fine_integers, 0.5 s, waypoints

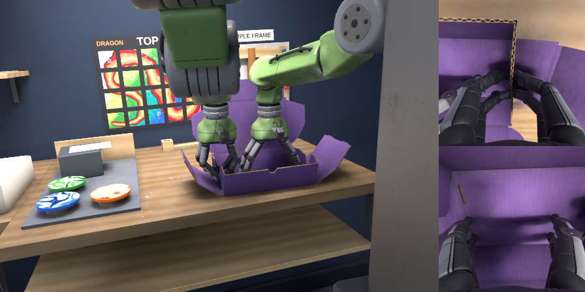R 583 -40 15, 2 0 -100, -1 100 0, 126, tips 18 -74 147, 18 74 147, -18 74 147, -18 -74 146. L 557 104 35, 11 1 -99, -1 100 1, 0, tips 18 5 145, 18 -8 140, -18 -6 138, -18 7 139. Base. Camera -222 229 320, 95 -16 -26, -18 -98 -6
58327,-4045,1477,-161,31265,17,12610,1769,-7449,14651,1842,7391,14682,-1842,7385,14658,-1842,-7373,14630,55720,10367,3494,-210,30326,103,0,1812,483,14512,1842,-837,13994,-1842,-557,13783,-1842,736,13941,0,0,0

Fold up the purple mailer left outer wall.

57637,-4409,-111,-113,31378,-40,11667,1818,-7240,14666,1842,6530,14957,-1842,7219,14708,-1842,-7116,14786,55958,10442,951,-95,28837,82,0,1843,-701,13975,1842,797,13097,-1842,940,13062,-1842,-813,13225,78,62,-9
